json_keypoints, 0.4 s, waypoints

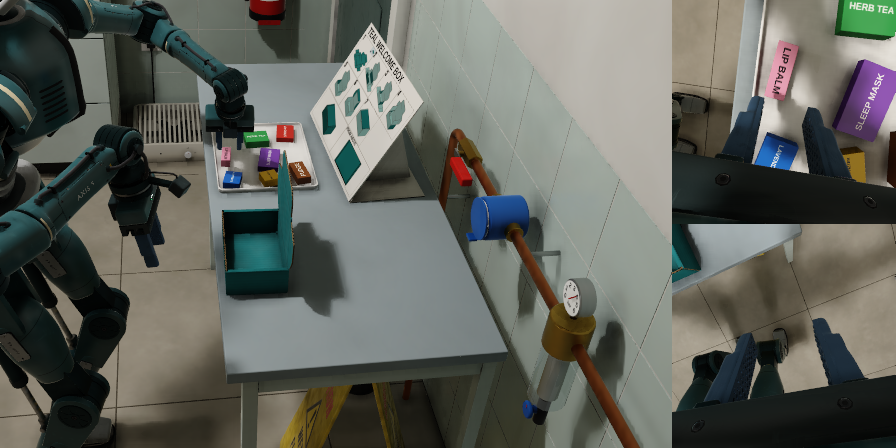R 332 -270 1025, 21 -1 -98, 0 -100 0, 50. L 404 343 857, -4 34 -94, 99 10 -1, 35. Base. Camera 561 -1388 1948, 5 80 -60, 100 -1 7
{"right": {"points": [306.8, -269.7, 1142.0, 332.3, -235.2, 1024.6, 332.0, -305.4, 1024.9]}, "left": {"points": [409.5, 302.3, 970.1, 431.8, 346.3, 857.2, 376.7, 340.5, 857.7]}, "base": [0.0, 0.0, 0.000]}

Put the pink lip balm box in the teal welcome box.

{"right": {"points": [306.5, -269.7, 1142.1, 332.1, -235.2, 1024.7, 331.8, -305.4, 1025.0]}, "left": {"points": [395.8, 335.9, 937.8, 421.5, 378.2, 825.1, 366.2, 375.7, 825.1]}}
